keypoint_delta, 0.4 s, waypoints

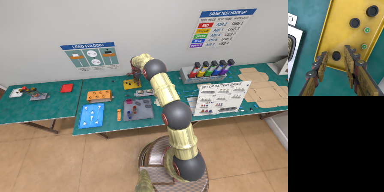R -69 893 686, 0 100 0, -53 0 85, 35. Base. Camera 930, 0 86 51, 100 0 0

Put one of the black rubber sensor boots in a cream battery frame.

R500504500498500504503500496 B500500500
